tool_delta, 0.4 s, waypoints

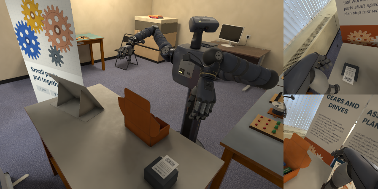R -104 384 1195, -6 82 -56, -40 -54 -74, 96, tips 15 -12 123, 21 106 124, 4 106 126, -12 107 121, -28 101 104. L 207 376 554, -27 95 14, 2 -14 99, 57, tips 15 -11 125, 21 -83 125, 4 -83 125, -13 -83 122, -28 -86 109. Base. Camera 1559, 1 49 87, 100 -3 0

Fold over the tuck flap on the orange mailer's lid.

R504575555459520529500t500500500i500499501m500499500r500499500l499503499 L500500500500500500501t500500500i500500500m500500500r500500500l500500500 B500500500
